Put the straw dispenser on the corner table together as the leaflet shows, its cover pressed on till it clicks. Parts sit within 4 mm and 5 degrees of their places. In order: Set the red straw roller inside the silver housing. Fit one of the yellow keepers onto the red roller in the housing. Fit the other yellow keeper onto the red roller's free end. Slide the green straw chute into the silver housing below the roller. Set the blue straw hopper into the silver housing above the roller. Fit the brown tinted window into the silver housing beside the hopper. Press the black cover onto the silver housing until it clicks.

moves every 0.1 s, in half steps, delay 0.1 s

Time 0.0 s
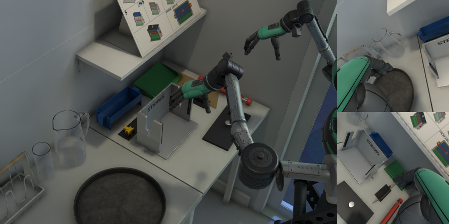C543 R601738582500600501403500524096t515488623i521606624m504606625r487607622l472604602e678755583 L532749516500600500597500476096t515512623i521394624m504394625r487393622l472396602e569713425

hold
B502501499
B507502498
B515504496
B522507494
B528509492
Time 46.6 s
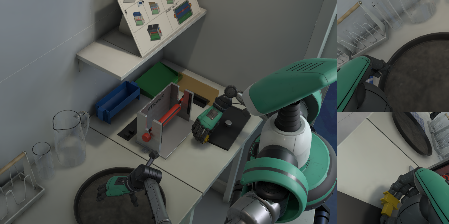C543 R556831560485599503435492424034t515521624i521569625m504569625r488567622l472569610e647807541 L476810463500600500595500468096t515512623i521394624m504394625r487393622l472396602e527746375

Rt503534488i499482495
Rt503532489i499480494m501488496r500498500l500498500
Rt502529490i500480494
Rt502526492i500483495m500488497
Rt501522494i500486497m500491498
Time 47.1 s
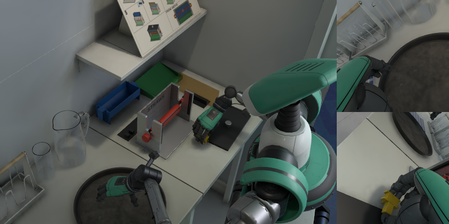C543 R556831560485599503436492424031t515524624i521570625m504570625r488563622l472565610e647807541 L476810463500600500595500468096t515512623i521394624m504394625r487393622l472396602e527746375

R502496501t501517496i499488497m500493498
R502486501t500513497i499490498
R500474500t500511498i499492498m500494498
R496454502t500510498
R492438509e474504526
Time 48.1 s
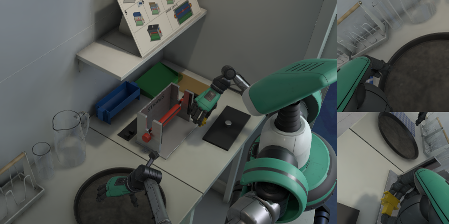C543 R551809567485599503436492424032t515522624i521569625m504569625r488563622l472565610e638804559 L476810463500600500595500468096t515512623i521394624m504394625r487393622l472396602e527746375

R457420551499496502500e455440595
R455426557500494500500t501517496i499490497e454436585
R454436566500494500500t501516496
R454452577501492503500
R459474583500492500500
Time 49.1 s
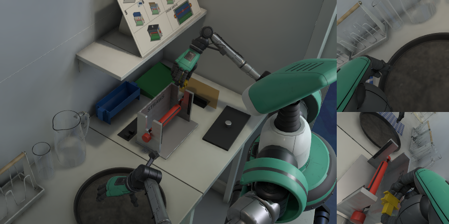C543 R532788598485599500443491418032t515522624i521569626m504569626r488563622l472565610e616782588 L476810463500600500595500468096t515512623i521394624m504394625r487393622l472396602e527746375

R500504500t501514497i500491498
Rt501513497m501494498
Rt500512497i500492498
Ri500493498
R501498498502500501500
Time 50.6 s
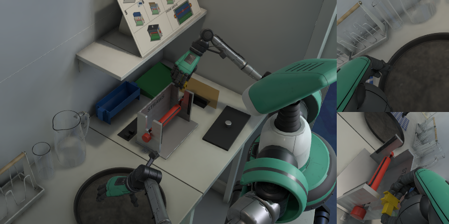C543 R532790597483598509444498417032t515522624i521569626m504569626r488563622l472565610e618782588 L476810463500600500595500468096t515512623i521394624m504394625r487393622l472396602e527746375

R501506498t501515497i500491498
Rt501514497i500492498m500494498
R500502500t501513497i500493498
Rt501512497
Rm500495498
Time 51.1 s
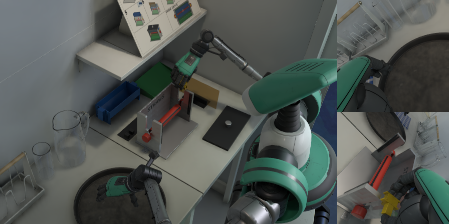C543 R532791597483598510444499417032t515522624i521569626m504569626r488563622l472565610e618783588 L476810463500600500595500468096t515512623i521394624m504394625r487393622l472396602e527746375

Rt501515497i500492498m500494498
R500500500t502518496i500491498m500493498
R501504498503502499500t502521495i499489497
R501508498
R500510500t501519495
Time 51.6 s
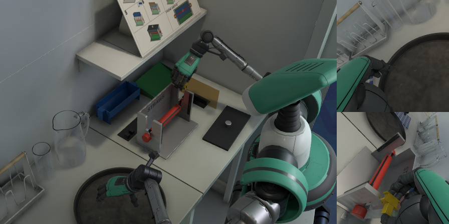C543 R532791597483598511444500417032t515522624i521569625m504569625r488563622l472565610e619783588 L476810463500600500595500468096t515512623i521394624m504394625r487393622l472396602e527746375

R500512500t501519496i500490498
R500512500
hold
Rt501516496
Rt501514497i500491498m501493498
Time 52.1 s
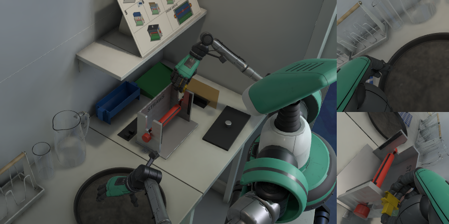C543 R532794597484598512443500418032t515522624i521569626m504569626r488563622l472565610e619784587 L476810463500600500595500468096t515512623i521394624m504394625r487393622l472396602e527746375

Rt501512497i500492498m501494498
R501500498t501511498i500493498
R501508498
R502518501t501514497i499493498m500494498
R502528501t501516496i499492498r500498499
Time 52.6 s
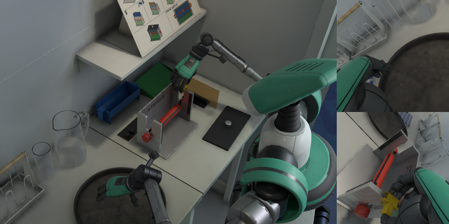C543 R532794597483598512443500418033t515521624i521568625m504569625r488563622l472565610e620784587 L476810463500600500595500468096t515512623i521394624m504394625r487393622l472396602e527746375

R502538501500500500500t501518496i499491498
R502540501m500493498
R502538501t502519496
R502532501
R502526501t502518496
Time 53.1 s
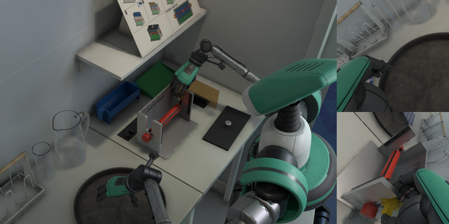C543 R532804597483598512444500417032t515522624i521568625m504569626r487564622l472565610e622787584 L476810463500600500595500468096t515512623i521394624m504394625r487393622l472396602e527746375

R502522501i500491498
R502518501
R502518501t502516496i500492498
R502516501
hold
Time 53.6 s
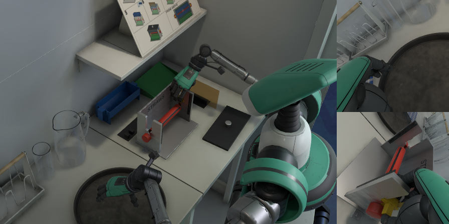C543 R532808597483598512444500417032t515522624i521568625m504569626r487564622l472565610e623788583 L476810463500600500595500468096t515512623i521394624m504394625r487393622l472396602e527746375

hold
Rt502518496i500491498
hold
Rt501514497i500493498m500495498r500497499
Rt500505499i500498499m500498499r500499500
R502498501t500499500i500501500m500501500r500501500l500501500
Rt500499500i500501500m500501500r500501500l500502500
Rt500498500i500502500m500502500r500502500l500502500
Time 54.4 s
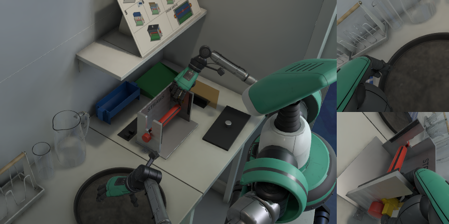C543 R532809597483598512444500417035t514520624i521570625m504570626r487566622l472566610e623789583 L476810463500600500595500468096t515512623i521394624m504394625r487393622l472396602e527746375

Rt500498500i500502500m500502500r500502500l500503500
Rt501495500i500506500m500507500r500506500l500507500
Rt501496500i500506500r500511500l500512500
Rt501498500
R500496500l500506499
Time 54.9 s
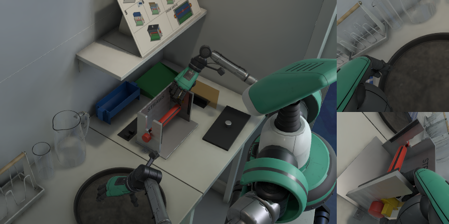C543 R532809597483598512443500418046t515516624i521576625m504577626r487575622l472577610e623789583 L476810463500600500595500468096t515512623i521394624m504394625r487393622l472396602e527746375

R500484500
R500470500
R500458500
R500450500
R500446500
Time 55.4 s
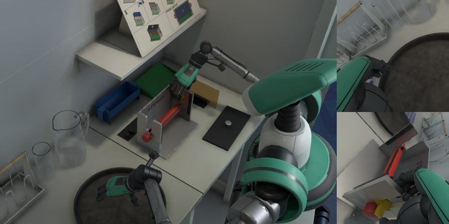C543 R532803597483598512443500418047t515516624i521577625m504578626r487578622l472580609e622787584 L476810463500600500595500468096t515512623i521394624m504394625r487393622l472396602e527746375

R501444503499500502500t500499500i500501500m500501499r501501500l500501500
R501436517496502502500
R504438538491504503500m500501500
R504470570483510508500
R502512592477516513500
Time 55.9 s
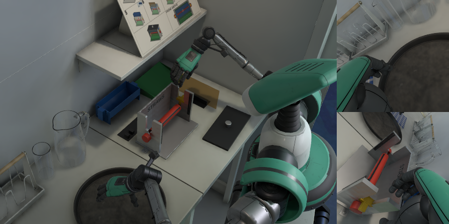C543 R532787602481598508442495419049t515515624i521578625m504579625r488579622l472581609e619782589 L476810463500600500595500468096t515512623i521394624m504394625r487393622l472396602e527746375

R492554588474520514500
R479580568475520512500
R454586544478518507500
R431578521482512498500
R416562486489500488500
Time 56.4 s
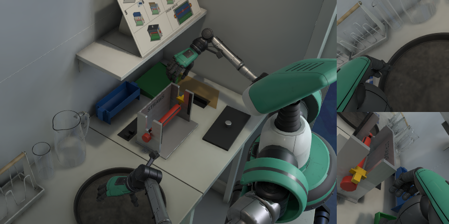C543 R524805619472595488431471434049t515515624i521578625m504579625r488579622l472581609e608783587 L476809463500600500595500468096t515512623i521394624m504394625r487393622l472396602e527746375

R412550452496490481500
R416538428504484476500
R422532418508480474500
R429526415508476474500
R433526416508476474500
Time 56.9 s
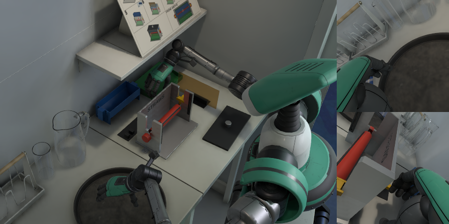C543 R504815602495599486437486424049t515515624i521578625m504579625r488579622l472581609e585778582 L476809463500600500595500468096t515512623i521394624m504394625r487393622l472396602e527746375

R444526425506480480500
R456526440505486484500
R471522460503492492500
R484516477
R494508491500500500500
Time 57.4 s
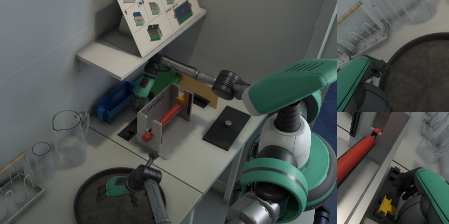C543 R494821589509599489445496417049t515515624i521578625m504579625r488579622l472581609e572772575 L476810463500600500595500468096t515512623i521394624m504394625r487393622l472396602e527746375

R499502497500500500500
hold
hold
R499504497499504502500
R500510493499506502500
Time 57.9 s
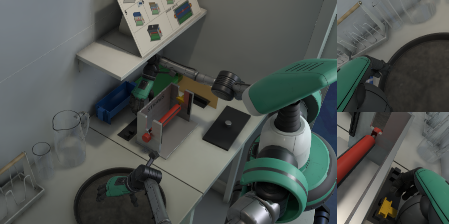C543 R494822588509599489445496417049t515515624i521578625m504579625r488579622l472581609e571773574 L476810463500600500595500468096t515512623i521394624m504394625r487393622l472396602e527746375

R501518496
R501524498
R500522500
R500516500
R500508500
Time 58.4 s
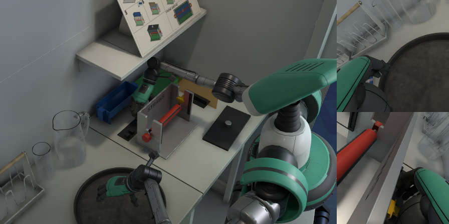C543 R494827587508599488443495418049t515515624i521578625m504579625r488579622l472581609e572775573 L476810463500600500595500468096t515512623i521394624m504394625r487393622l472396602e527746375

hold
hold
Rt500503500i500497500m500497500r500497500l500496500
Rt500509500i500492500m500491500r500491500l500490500
Rt500512500i500488500m500488500r500488500l500488500
Rt500502500i500499500m500499500r500494500l500495500
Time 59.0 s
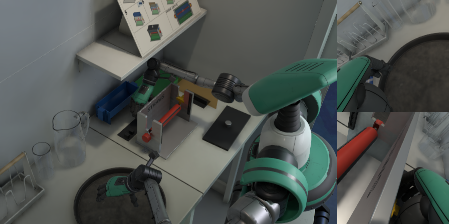C543 R494828587508599488443495418038t515520624i521573625m504573626r488573622l472574609e572775573 L476810463500600500595500468096t515512623i521394624m504394625r487393622l472396602e527746375

Rt500502500i499500500m500501500r500497500l500498500
Rm500502499
Rt500505499i500496499m500497499r500497500l500497500
hold
hold
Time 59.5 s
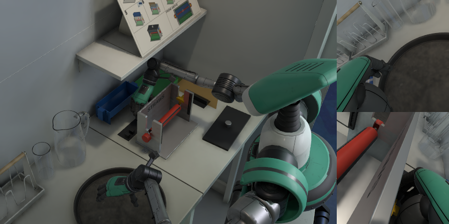C543 R494828587508599488443495418033t515523624i521571625m504571625r488567622l472569609e572775573 L476810463500600500595500468096t515512623i521394624m504394625r487393622l472396602e527746375

R500490500m500499500
R500478500i500498500
R500470500
R501470498
R501474498
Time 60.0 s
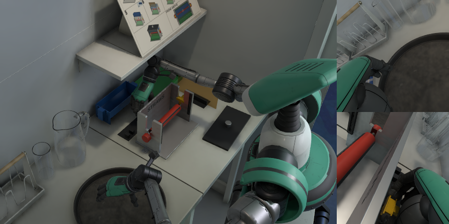C543 R494824587508599489443495418033t515523624i521571625m504571625r488566622l472568609e572775574 L476810463500600500595500468096t515512623i521394624m504394625r487393622l472396602e527746375

R500478500
R500486500
hold
hold
hold
R492494490
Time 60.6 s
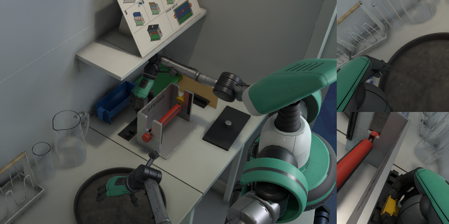C543 R494820587508599488443495418033t515523624i521571625m504571625r488566622l472568609e573775575 L476810463500600500595500468096t515512623i521394624m504394625r487393622l472396602e527746375

R482490476
R470486461499504502500
R460486448498506503500
R450486434496510507500
R444486425493512507500
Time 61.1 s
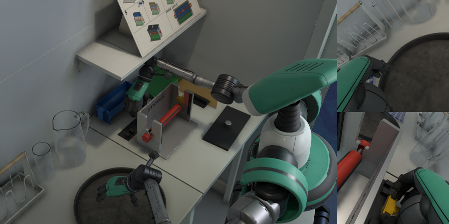C543 R485817576505599487440493421033t515523624i521571625m504571625r488566622l472568609e570776570 L476810463500600500595500468096t515512623i521394624m504394625r487393622l472396602e527746375

R446484419492512509500t501503500
R448480415493512510500
R455478413495510508500
R463478411496508509500
R479480405497506508500
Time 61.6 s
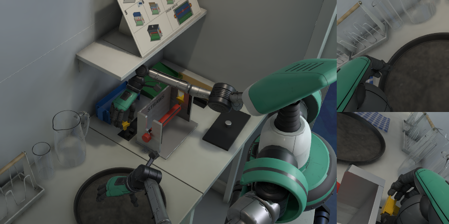C543 R472812554497598481433484427033t515523624i521571625m504571625r488566622l472568609e567781562 L476810463500600500595500468096t515512623i521394624m504394625r487393622l472396602e527746375

R497484402
R521490403501498503500
R542496410504494501500
R562500421506488499500
R574498431505484496500e540532505
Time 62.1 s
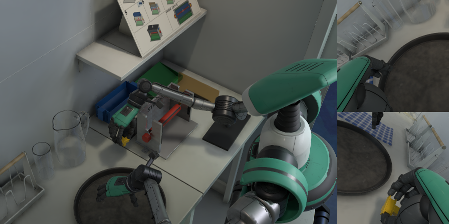C543 R479810531495599484435485425033t515523624i521571625m504571625r488566622l472568609e574792557 L476810463501600500595500468096t515512623i521394624m504394625r487393622l472396602e527746375

R584500445505478496500e543528511
R591500460505476496500
R597498473506472494500
R600498479506470494500
R600500489505468496500
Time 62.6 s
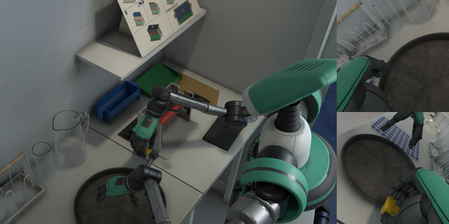C543 R500810521500599489451491414033t516523624i521571625m504571625r488566622l472568609e583797560 L476810463501600500595500468096t515512623i521394624m504394625r487393622l472396602e527746375

R601504495505468496500
R599512506503466495500
R597522513503466492500
R582538525501470491500
R563548532500474493500
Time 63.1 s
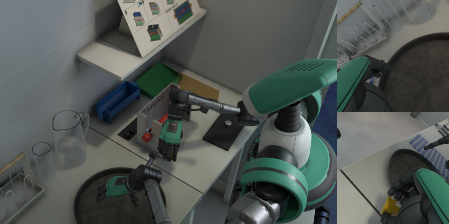C543 R527815522507600494479496402033t516523624i521571625m504571625r488566622l472568609e600800567 L476809463500600500595500468096t515512623i521394624m504394625r487393622l472396602e527746375

R542550527499482494500
R522544517499490497500e524506499
R511534509499494497500
R506524506
R502514504
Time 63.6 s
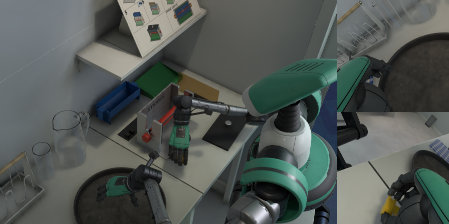C543 R534824526510599494488495401033t516523624i521571625m504571625r488566622l472568609e606801568 L476810463500600500595500468096t515512623i521394624m504394625r487393622l472396602e527746375

hold
hold
hold
R500502500502500501500i499497500m501498500r500499500l500499500
R500506500503500502500
R501508498502500504500t500502500m500499500
